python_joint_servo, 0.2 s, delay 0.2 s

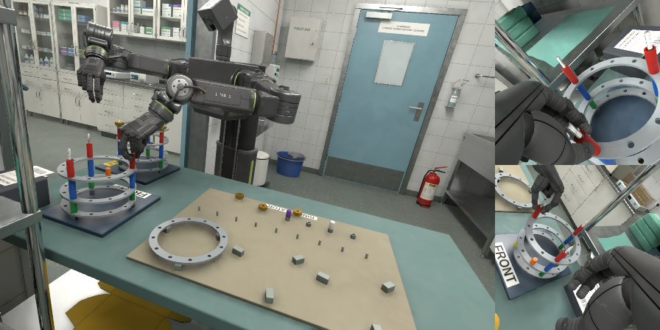R joints 95 26 -79 86 86 -67 12, 577 0 259, 0 0 -100, 65 76 0, 30, tips 12 18 105, 20 61 105, 6 60 105, -8 34 55, -18 33 50. L joints 80 57 -79 95 67 -57 45, 612 257 159, 3 -18 -98, -100 0 -3, 7, tips 13 -29 104, 20 -48 105, 6 -49 105, -9 -36 47, -18 -35 43. Torso joints 742. Base. Camera 969 882 400, -76 -56 -33, -62 77 13
right.servo_j([1.653, 0.446, -1.385, 1.497, 1.501, -1.163, 0.208])
right.gripper.move(0.030)
right.move_thumb(0.012, 0.018, 0.105)
right.move_index(0.020, 0.061, 0.105)
right.move_middle(0.006, 0.060, 0.105)
right.move_ring(-0.008, 0.034, 0.055)
right.move_little(-0.018, 0.033, 0.050)
left.servo_j([1.397, 1.000, -1.372, 1.660, 1.167, -1.001, 0.788])
left.gripper.move(0.007)
left.move_thumb(0.013, -0.029, 0.104)
left.move_index(0.020, -0.048, 0.105)
left.move_middle(0.006, -0.049, 0.105)
left.move_ring(-0.009, -0.036, 0.047)
left.move_little(-0.018, -0.035, 0.043)
torso.move(0.742)
base.move(0.000, 0.000, 0.000)

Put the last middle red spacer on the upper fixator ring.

right.move_thumb(0.012, 0.019, 0.105)
right.move_index(0.019, 0.060, 0.106)
left.servo_j([1.397, 0.999, -1.371, 1.657, 1.168, -1.002, 0.785])
left.gripper.move(0.016)
left.move_thumb(0.012, -0.024, 0.104)
left.move_index(0.020, -0.053, 0.105)
left.move_middle(0.006, -0.055, 0.105)
left.move_ring(-0.009, -0.036, 0.046)
